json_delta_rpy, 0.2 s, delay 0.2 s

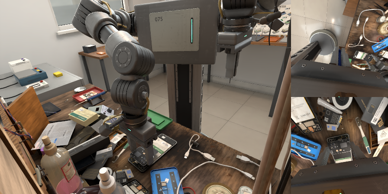R 581 1 32, -1 0 -100, -42 -91 0, 65. L 371 230 217, 0 0 -100, 91 -41 0, 8. Base. Camera 915 199 425, -80 -38 -47, -37 92 -11

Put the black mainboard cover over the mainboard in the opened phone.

{"right": {"position": {"x": 0.1, "y": -0.2, "z": -2.2}, "grip": 0.52}, "left": {"grip": 0.00}}
